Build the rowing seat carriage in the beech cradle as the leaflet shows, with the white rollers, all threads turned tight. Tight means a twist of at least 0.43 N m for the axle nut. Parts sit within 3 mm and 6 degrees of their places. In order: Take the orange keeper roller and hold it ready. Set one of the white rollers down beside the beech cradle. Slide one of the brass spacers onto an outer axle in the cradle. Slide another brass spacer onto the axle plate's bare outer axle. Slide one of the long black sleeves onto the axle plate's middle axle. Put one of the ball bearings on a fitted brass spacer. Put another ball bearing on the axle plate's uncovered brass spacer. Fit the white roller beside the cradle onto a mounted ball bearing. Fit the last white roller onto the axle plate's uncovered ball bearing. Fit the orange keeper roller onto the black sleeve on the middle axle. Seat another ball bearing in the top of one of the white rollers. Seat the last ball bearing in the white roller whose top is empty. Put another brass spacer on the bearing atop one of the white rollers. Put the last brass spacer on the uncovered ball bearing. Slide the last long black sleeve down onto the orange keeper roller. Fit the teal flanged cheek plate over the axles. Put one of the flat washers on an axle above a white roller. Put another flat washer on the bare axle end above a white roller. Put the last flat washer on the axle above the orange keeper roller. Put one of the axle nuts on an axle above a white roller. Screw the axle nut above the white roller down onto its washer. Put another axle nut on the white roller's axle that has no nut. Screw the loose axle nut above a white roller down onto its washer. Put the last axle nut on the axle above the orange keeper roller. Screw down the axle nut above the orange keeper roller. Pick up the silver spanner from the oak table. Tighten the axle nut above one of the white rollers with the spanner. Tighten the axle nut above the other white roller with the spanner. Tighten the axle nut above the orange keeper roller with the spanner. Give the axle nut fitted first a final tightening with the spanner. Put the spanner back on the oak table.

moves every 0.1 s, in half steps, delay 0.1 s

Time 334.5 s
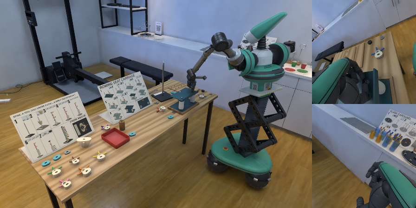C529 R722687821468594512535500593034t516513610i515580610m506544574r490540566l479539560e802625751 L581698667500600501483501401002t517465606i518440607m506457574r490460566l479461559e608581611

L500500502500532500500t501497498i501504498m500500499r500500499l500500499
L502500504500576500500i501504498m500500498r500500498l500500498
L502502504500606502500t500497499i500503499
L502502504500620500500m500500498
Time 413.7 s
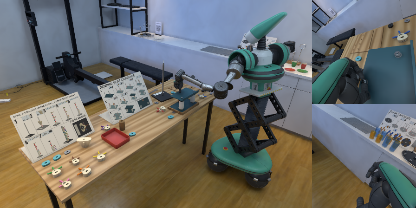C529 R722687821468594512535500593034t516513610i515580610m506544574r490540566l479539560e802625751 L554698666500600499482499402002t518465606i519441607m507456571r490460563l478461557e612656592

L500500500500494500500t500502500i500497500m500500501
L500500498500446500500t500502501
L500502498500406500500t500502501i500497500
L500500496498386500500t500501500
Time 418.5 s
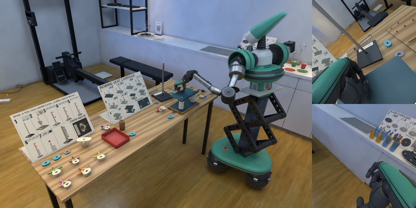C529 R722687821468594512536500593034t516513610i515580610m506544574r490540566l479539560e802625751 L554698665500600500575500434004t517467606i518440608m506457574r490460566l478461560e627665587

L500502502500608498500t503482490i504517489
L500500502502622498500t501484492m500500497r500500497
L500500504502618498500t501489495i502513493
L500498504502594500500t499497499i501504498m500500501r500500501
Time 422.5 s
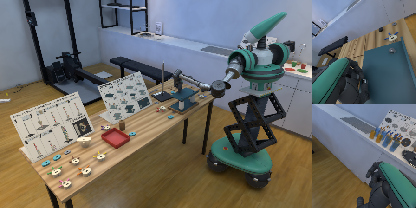C529 R722687821468594512535500593034t516513610i515580610m506544574r490540566l479539560e802625751 L554698666500600500484500401003t517466606i518439608m506457571r491460564l479460557e612658593

L500500496498398502500i500498500
L500500496498382502500t500502500
L502498498500382502500t501500500i500501500m500500503r499500502l500501502
L500498500500400504500t500497500i500505500
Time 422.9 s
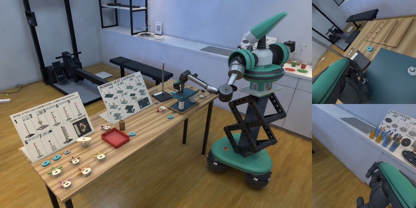C529 R722687821468594512536500593034t516513610i515580610m506544574r490540566l479539560e802625751 L554698665501600499556498417006t517468607i518437608m506457572r490460564l479461558e625662587

L500498500500426504500l500500502
L500498500500470502500t500497499i500502499
L500500500500516500500t501491495i501507495m500500498r500499498l500499498
L498500500500562500500t502485491i503513492m500500497r500500497l501500497
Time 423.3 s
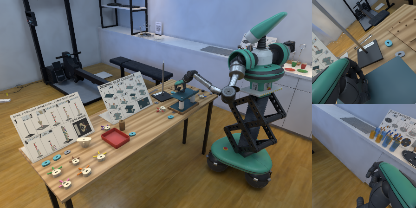C529 R722687821468594512536500593034t516513610i515580610m506544574r490540566l479539560e802625751 L554698665500600499575499434001t518465606i518440607m506457574r490460565l478461559e627664586

L498500502500596500500t502484490i503515491m500500497l501500497
L500500502500614498500m500500497r500500497l501499498
L502500504502620498500t501486492m500500497l500500498
L502498504502606500500t501493496i500507496m500500499r500500499l500500499
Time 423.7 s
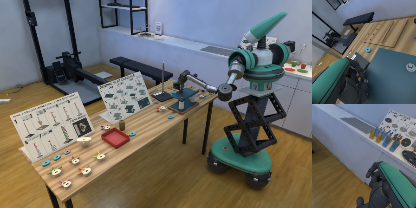C529 R722687821468594512535500593034t516513610i515580610m506544574r490540566l479539560e802625751 L554698665500600499511499401000t517464606i520440607m507457570r490460562l479460556e617658589

L502498504502580500500t501500500i501500500m500500502r500500502l500501501
L502498502500534500500t501501500i501499500r500500502
L502498500500486500500t500502501i501498500
L502500498500440500500t500502500i501497500
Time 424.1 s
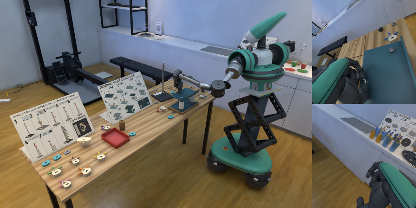C529 R722687821468594512535500593034t516513610i515580610m506544574r490540566l479539560e802625751 L554698666500600499482499402002t518466606i521440607m507457572r490460563l478461557e612656592

L500502496498404502500t500502500i500497500
L500500496498386502500
L500498498500382502500e563530480
L500496500502406504500t500502500i499499500m500500501r500500501l500500501e544536498
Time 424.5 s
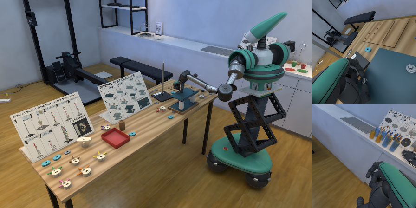C529 R722687821468594512536500593034t516513610i515580610m506544574r490540566l479539560e802625751 L554698665501600499552498415006t518467606i521437607m507457572r490460563l478461557e624662587

L500498500502450504500i498499500m500500502r500500502l500500502
L498498500500484502500t500502500
L498500500i498500500r500500502l501500502
Lt500501500
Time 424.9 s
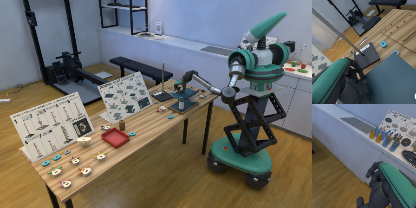C529 R722687821468594512536500593034t516513610i515580610m506544574r490540566l479539560e802625751 L554698665500600500570500429008t518469606i519436607m506457574r490460565l478461559e627665587

L500500500500490500500t500495500i500504500m500500501
L500500502500470500500t500495500
Li500504500
L500498502500510500500t500501500i499500500
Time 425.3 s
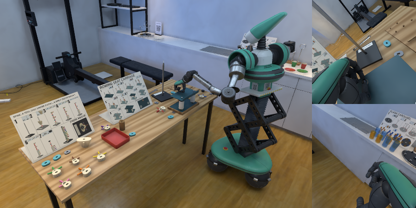C529 R722687821468594512536500593034t516513610i515580610m506544574r490540566l479539560e802625751 L554698665500600500579500438003t517466606i519440607m507457574r490460566l479461559e628666588

L500500502500554498500t500498498i500503498m500500499r500500499l500500499
L498500502500592498500t501491495i502509495m500500497r500500497l500500498
L498500502500614498500t502484491i503515491l501500497
L498498502502624500500t502483491i503515492m500500497r500500497
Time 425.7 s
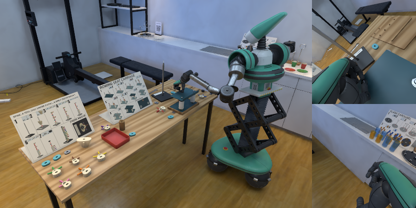C529 R722687821468594512535500593034t516513610i515580610m506544574r490540566l479539560e802625751 L554698665501600498534498406001t517466606i519441606m507457572r490460564l479461558e621661588

L498498502504610500500t501491495i501507496m500500499r500500499l501500500
L498498502504582500500t500501500i499500500m500500502r500500502l499500502
Li499498500r500500502
L498498500500492500500t499503501i499497500
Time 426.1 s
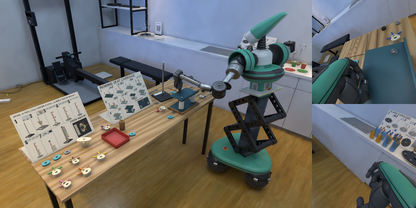C529 R722687821468594512535500593034t516513610i515580610m506544574r490540566l479539560e802625751 L554698666500600500478500402002t518466606i519442606m507457572r490460564l479461558e612658593

L500502498498446500500t500503501
L502502498498408500500t500502500i500498500
L502500496498386500500i500498500r500500501l501500500
L502498496500380502500t500501500i500498501l501500501
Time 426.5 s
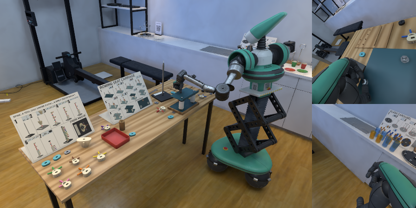C529 R722687821468594512536500593034t516513610i515580610m506544574r490540566l479539560e802625751 L553698665501600499532498405006t518469606i518438606m507457573r490460565l478461559e621662589

L500496498500394502500t500495500i500503501m500500501
L500498500500418502500
L500498500500456502500i500504501
L500500502500504502500t500498498i500502498m500500499l500500499
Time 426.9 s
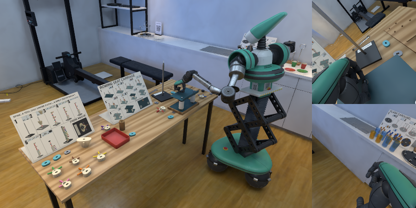C529 R722687821468594512536500593034t516513610i515580610m506544574r490540566l479539560e802625751 L554698665501600500579499438002t517466606i518441608m507457574r490460566l479461560e627665587

L500502502500550500500m500500498r500499498
L498502502500586498500t501497498i501503498l500500498
L498500502500608498500t501496499m500500498r500499498
L498500502502620500500t501495499m500500498r500500498l500499498
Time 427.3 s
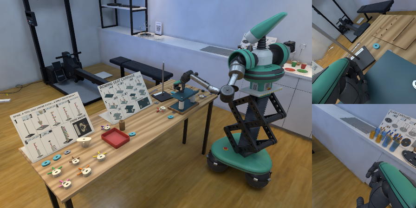C529 R722687821468594512535500593034t516513610i515580610m506544574r490540566l479539560e802625751 L554698665501600499538498408002t518466606i519441607m507457572r490459564l479461558e622661587

L500500504504614500500t500497499i500502499m500500499r500500499l500500499
L500500502502588500500t500500499i500500499m500500501r500500501l500500501
L500500502500550498500t500501500i500499500
L500500500500502498500t500502500i500498500
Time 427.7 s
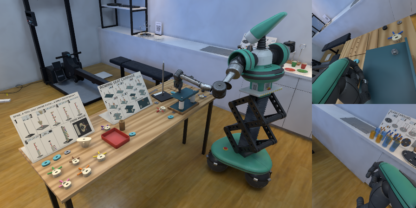C529 R722687821468594512535500593034t516513610i515580610m506544574r490540566l479539560e802625751 L553698666500600499478499403002t518466606i519441606m507457572r490459564l478461558e611656593

L500500500500456500500t499503501i499497500e531508479
L502502496498414500500
L502500496498388500500t500502500
L502498496500380502500i500499501m500500501e567530476
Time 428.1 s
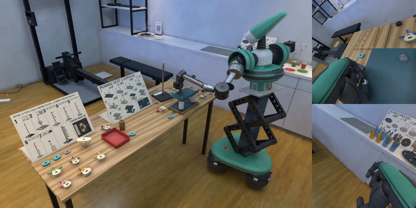C529 R722687821468594512535500593034t516513610i515580610m506544574r490540566l479539560e802625751 L554698665501600499528498404007t517469606i518438606m507457572r490459564l478461558e620659588

L500498500500390504500t500496500i500502502m499500502r500500502l501500501e554544496
L500498500500414502500i500503501
L498498500500446502500t500496500i500504500
L500500500500494500500t500500499i500501499
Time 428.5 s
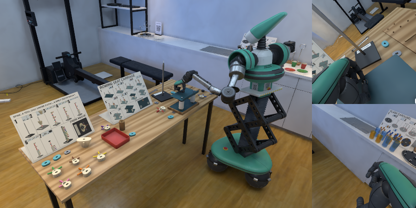C529 R722687821468594512536500593034t516513610i515580610m506544574r490540566l479539560e802625751 L554698665500600500578500438003t517467607i518440608m506457574r490459566l479461559e628666588

L500500502500540500500t501495497i501505497m500499499r500500498l500500499
L498500502498584500500t501489494i502511494m500500497r500500497l500500497
L498500502500610500500t502484491i503515491
L498500502502622498500i503514492m500500497r500500497
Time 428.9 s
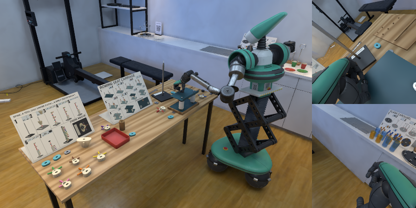C529 R722687821468594512535500593034t516513610i515580610m506544574r490540566l479539560e802625751 L554698665500600499540499408001t517466606i518442607m506457571r490459563l479461557e622662588

L500500504504616498500t502490495i502509495r500500499
L500498502502590500500t501498499i500502499m500500501r500500501l500500501
L500498502502554500500t500501500i500499500
L500500500500506500500t500502500i499498500
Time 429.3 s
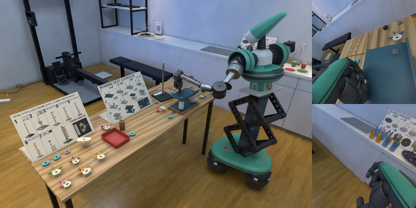C529 R722687821468594512535500593034t516513610i515580610m506544574r490540566l479539560e802625751 L553698666500600500478500402002t518466606i519442607m506457571r490460563l479461557e611657593

L500500500500462500500t499503500i499497500
L500502498498418500500t500503501
L500500496498390500500t500502500i500498500
L502498496500380502500i499498500m500500501r500500501l500500501
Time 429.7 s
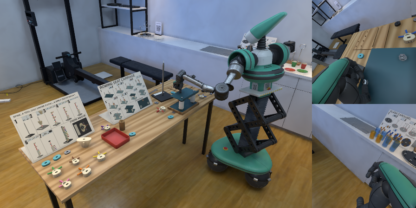C529 R722687821468594512535500593034t516513610i515580610m506544574r490540566l479539560e802625751 L553698665501600499526498404007t517469606i518439607m506457572r490459564l479461557e620661589

L502498498500388502500t500496500i500502501m500500503r500500502l500500502
L500498500500412502500t500495500i500504501
L500498500500442502500
L500500500500490502500t500500499i500501499m500499500
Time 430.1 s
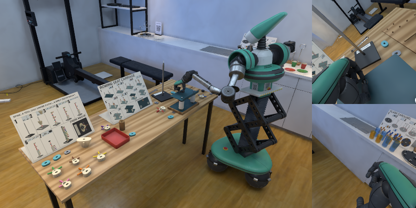C529 R722687821468594512536500593034t516513610i515580610m506544574r490540566l479539560e802625751 L554698665501600500576499435003t517467607i518440608m506457574r490459566l478461559e626664587

L500500500500536500500t501494496i501506496m500499498r500500498l501500498
L498502500500578498500t502488493i502511493m500500497r500500497
L498500502500602498500t502485492i503513492m500500497l501500497
L498500502500616500500m500500497r500500497
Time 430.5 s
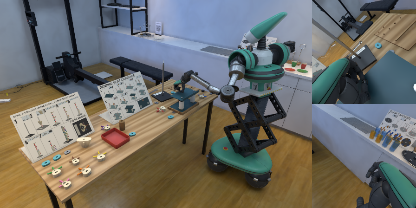C529 R722687821468594512535500593034t516513610i515580610m506544574r490540566l479539560e802625751 L554698665501600499543499410001t517466605i518441607m506457571r490459563l479461557e623661587

L500500504502618500500t501488495i502511495m500500498
L500500504504596500500t501496498i501504498m500500501r500500501l500500501
L500500502502564498500t500501500i500499500
L500500500500516500500t500502500
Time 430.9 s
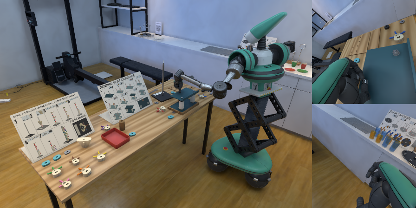C529 R722687821468594512535500593034t516513610i515580610m506544574r490540566l479539560e802625751 L554698666500600500483500402001t518466606i518442607m506457570r491460562l479461557e613657592

L500500500500470500500t500503501i500497500
L502502498498424500500t500503500e551514468
L500500496498394500500i500498500
L500498496500382502500i499498500m500500501
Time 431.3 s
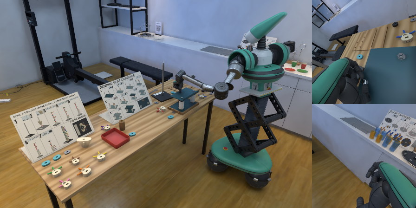C529 R722687821468594512535500593034t516513610i515580610m506544574r490540566l479539560e802625751 L553698666501600499522498402006t518469606i519439607m506457571r491460563l479461557e619659588

L502498498500384502500t500498500i499501501m500500503r500500503l500500502e560544492
L502498500500406502500t500496501i500504501
L498498500500434502500t500496501
L498500500500482502500t500499499i500501499
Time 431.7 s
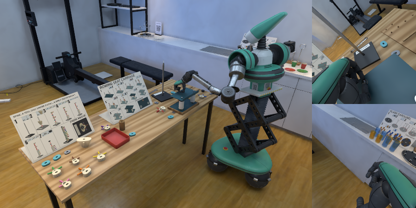C529 R722687821468594512536500593034t516513610i515580610m506544574r490540566l479539560e802625751 L554698665500600500578499437003t518467607i518441608m506457574r491460566l479461559e627665588

L500500500500526500500t501493497i501505497m500500498r499500498l500500499
L500502500500572498500t501487493i502510493m500500497r499500497l500500497
L498500502500604498500t502484492i503514492m500500497l501500497
L498500504502620500500t502486492i503513492m500500497r500500497
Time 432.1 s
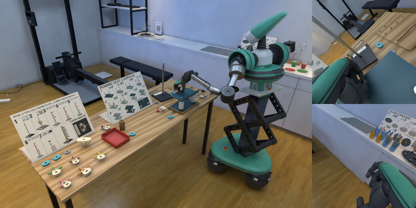C529 R722687821468594512535500593034t516513610i515580610m506544574r490540566l479539560e802625751 L554698665501600499546498411001t518465606i518441607m506457571r490460564l479461557e623662588

L500500504502620500500t501488494i502511494l501500498
L500500504502598500500t501495498i501504498m500501500r500499500l500499500
L500500502502568500500t500501500i500499500m500500502r500500502l499500501
L500500502502520500500i500498500r500500502
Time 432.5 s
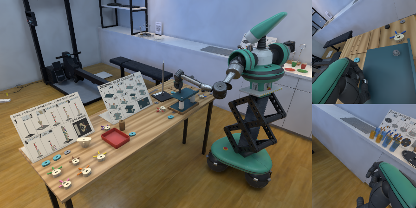C529 R722687821468594512535500593034t516513610i515580610m506544574r490540566l479539560e802625751 L554698666500600499483499401001t518465606i518441607m506457570r490459562l479460556e613658592

L500500500500474498500t500502500i500497500
L500502498498428500500t500503501i500497500
L500500496498398500500
L502500496498384502500t500503501
